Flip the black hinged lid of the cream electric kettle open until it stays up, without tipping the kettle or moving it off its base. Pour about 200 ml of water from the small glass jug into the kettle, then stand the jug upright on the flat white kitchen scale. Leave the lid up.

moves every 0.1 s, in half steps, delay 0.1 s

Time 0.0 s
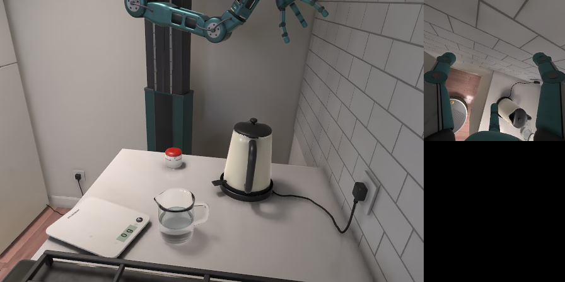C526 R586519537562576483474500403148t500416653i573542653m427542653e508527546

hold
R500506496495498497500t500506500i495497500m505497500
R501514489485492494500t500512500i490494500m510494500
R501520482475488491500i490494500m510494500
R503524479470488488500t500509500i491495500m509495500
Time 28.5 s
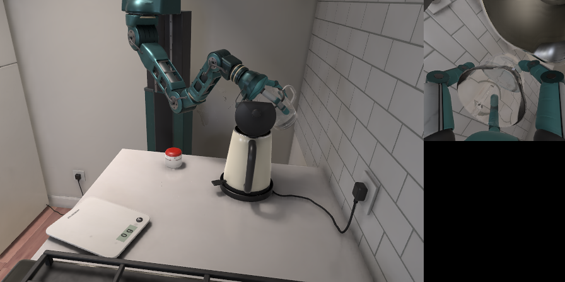C526 R558578477578563502480522595090t500450653i549529652m454527652e478592527

Ri460492492m539492491
Ri460492492m539492491
Ri460492492m539492491
Ri460492492m539492491
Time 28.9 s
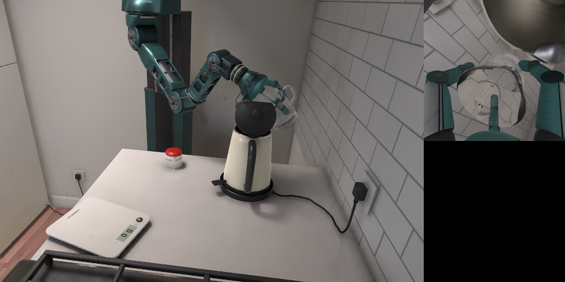C526 R558578477578563502480522595090t500450653i549529652m454527652e478592527

Ri460492492m539492491
Ri460492492m539492491
Ri460492492m539492491
R497496501501500498500i460492492m539492491
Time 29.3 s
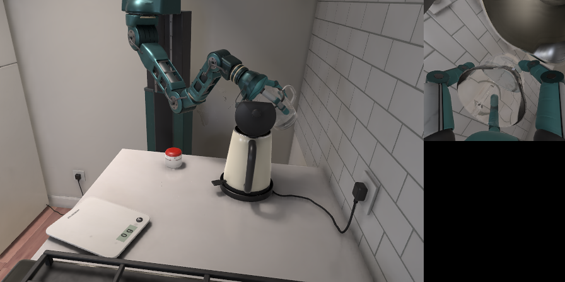C526 R558578477578563502480522595090t500450653i549529652m454527652e478592527

R497496501502500497500i460492492m539492491
R497496501504500493500i460492492m538492491
R497492501507500488500i460492492m538492491
R495492502507500483500i460492492m538492491
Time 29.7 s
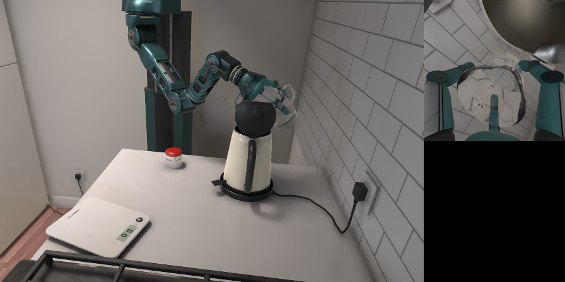C526 R558577477581559504481520596090t500450653i549529652m454527652e476593527

R493492501508500482500i460492492m539492491
R494492499508500482500i460492492m539492491
R496490500507500483500i460492492m539492491
R495494502507500488500i460492492m538492491
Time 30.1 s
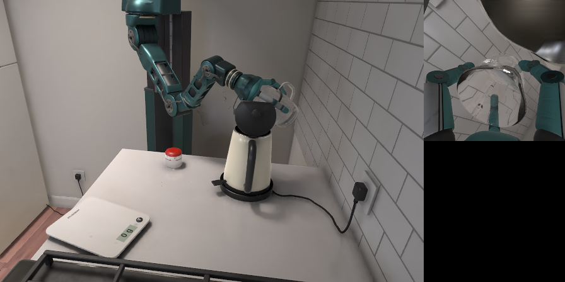C526 R557576476588547507483517597090t500450653i550529652m454526652e473596528

R496494500506500490500i460492492m538492491
R497492501503500490500i460492492m539492491
R497492501502500492500i460492492m539492491
R496492500504500493500i460492492m539492491
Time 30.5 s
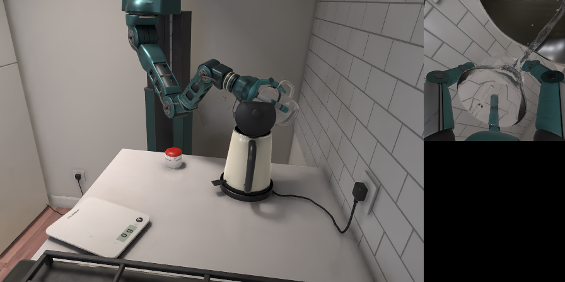C526 R557575476590542508484515598090t500450653i550529652m454526652e471597528

R496492500504500493500i460492492m538492491
R497494501504500493500i460492492m538492491
R497494501504500493500i459492492m538492490
R495492502502500492500i459492492m538492490
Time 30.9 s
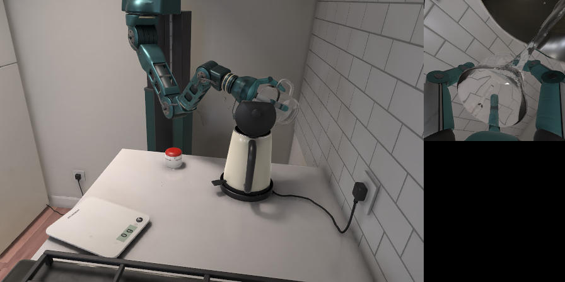C526 R557574476592537509485513598090t500450653i550529652m455526652e470598528

R495492502503500490500i459492492m538492491
R496492500505500491500i459492492m537493491
R496494500504500493500i459492492m536493491
R497492501504500493500i459492492m537493491
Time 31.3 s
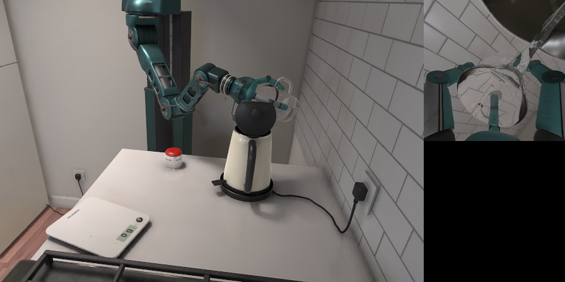C526 R556573476595531510486511598090t500450653i551529652m455526652e469599528

R497492501504500493500t501502500i459492492m537493491
R496492500503500490500t501502500i459492492m537493491
R496494500503500490500t501502500i459492492m537493491
R496492500505500491500t501501500i459492492m537493491
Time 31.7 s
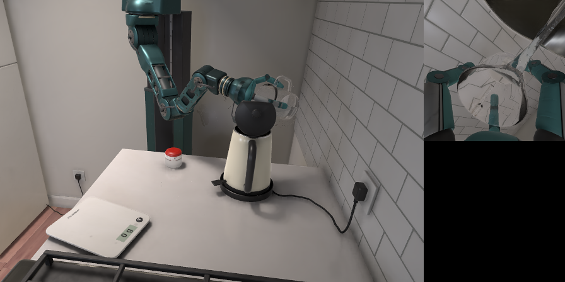C526 R556572476596525511486510599090t500451653i551529652m455526652e468600528

R496492500504500493500t501501500i459492492m537493491
R496492500502500492500t501501500i459492492m537493491
R496490500503500490500t500521495i458476489m538478488
R496492500505500491500
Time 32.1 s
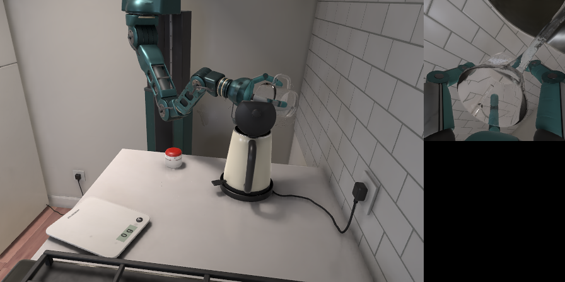C526 R555570475597520511487508599089t500451653i551529652m455526652e467601529

R496494500505500491500t500519495i457475488m539478487
R496492500504500493500
R496492500504500493500
hold
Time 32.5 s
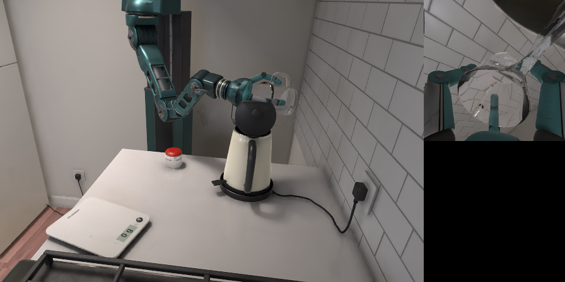C526 R555569475598514512487506599086t500456652i551529652m455526652e466602529

R497498501502500497500t500516496
R499496502
hold
hold
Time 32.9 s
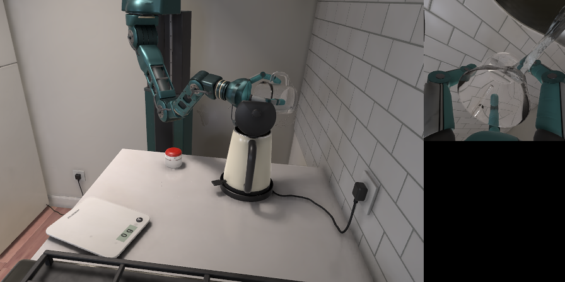C526 R555569475599511512487505599086t500456652i551529652m455526652e465602529

R499498502499500502500
R501504503496500507500
R504508505492500514500
R507512504489500524500
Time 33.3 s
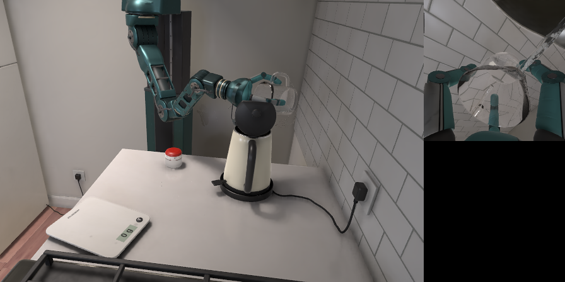C526 R555570475598518511487507599086t500456652i551529652m455526652e466602529

R509516505487500527500
R507516504486500529500
R506516506486500529500
R506512506486500529500
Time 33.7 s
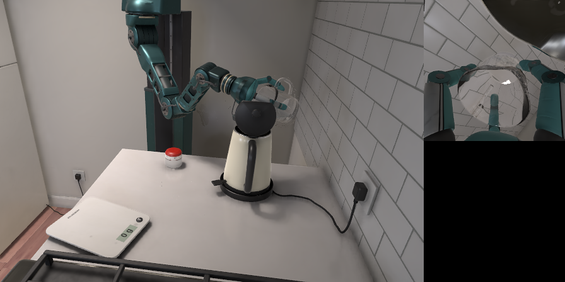C526 R557575476592539508485515598086t500456652i551529652m455526652e471598528

R504510505488500530500
R502506504488500530500
R503504502488500525500
R503502502490500517500
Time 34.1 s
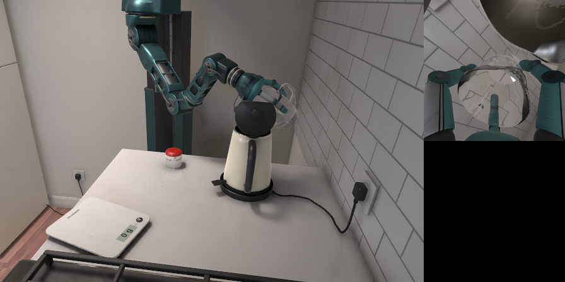C526 R558577477581559503481521596086t500456652i551529652m455526652e476593527

R499500502495500509500
R499496502498500503500
hold
R497498501
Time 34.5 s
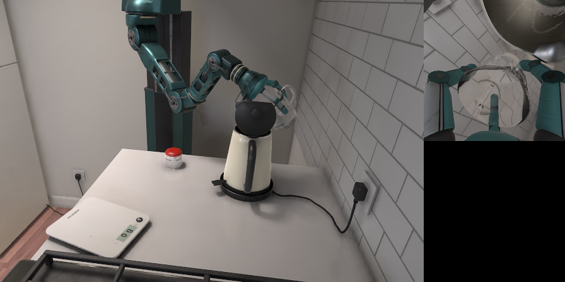C526 R558578477578563502480522595086t500456652i551529652m455526652e478592527

hold
hold
hold
hold
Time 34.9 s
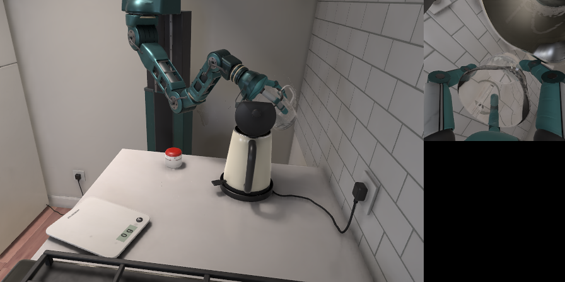C526 R558578477578563502480522595086t500456652i551529652m455526652e478592527

hold
hold
hold
hold
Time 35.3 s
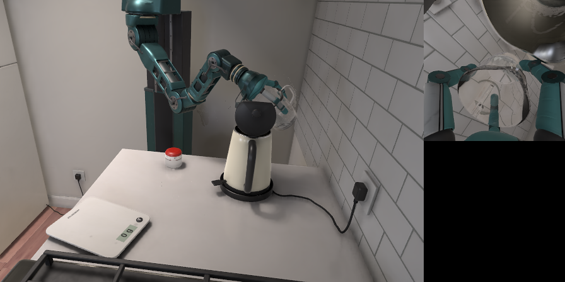C526 R558578477578563502480522595086t500456652i551529652m455526652e478592527

hold
hold
hold
hold
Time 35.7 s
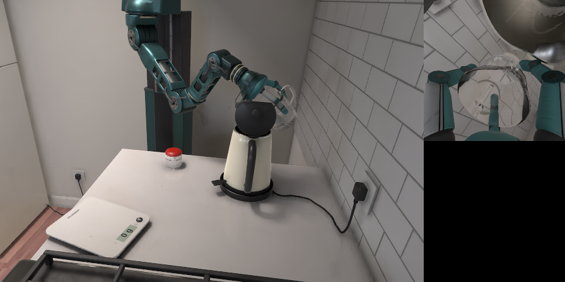C526 R558578477578563502480522595086t500456652i551529652m455526652e478592527

hold
hold
hold
hold
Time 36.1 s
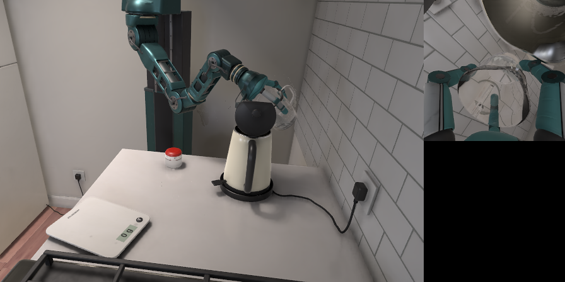C526 R558578477578563502480522595086t500456652i551529652m455526652e478592527

hold
hold
hold
hold
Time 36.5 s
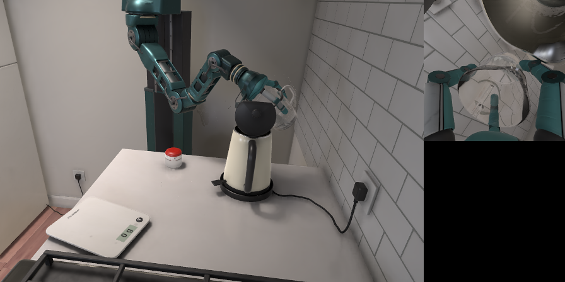C526 R558578477578563502480522595086t500456652i551529652m455526652e478592527

hold
hold
hold
hold
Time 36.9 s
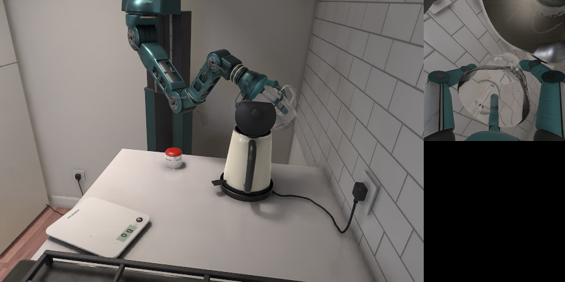C526 R558578477578563502480522595086t500456652i551529652m455526652e478592527

hold
hold
hold
hold
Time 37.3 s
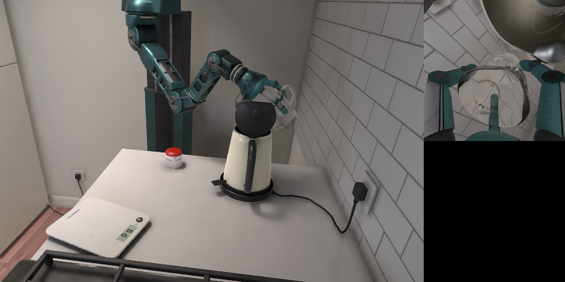C526 R558578477578563502480522595086t500456652i551529652m455526652e478592527

hold
hold
hold
hold
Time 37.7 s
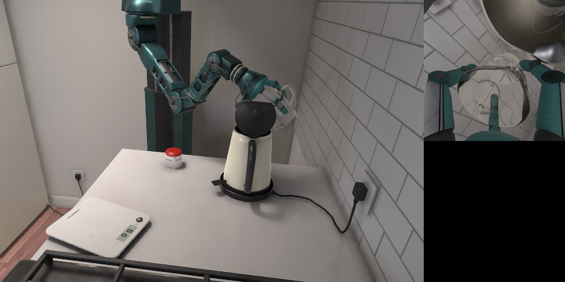C526 R558578477578563502480522595086t500456652i551529652m455526652e478592527

hold
hold
hold
hold
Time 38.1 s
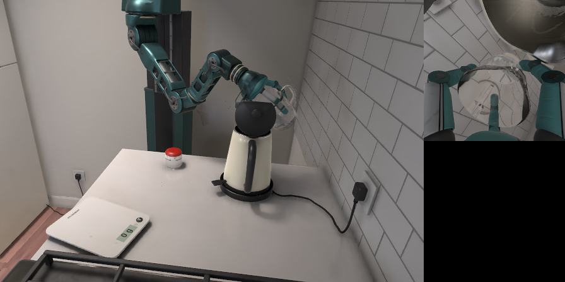C526 R558578477578563502480522595086t500456652i551529652m455526652e478592527

hold
hold
hold
hold
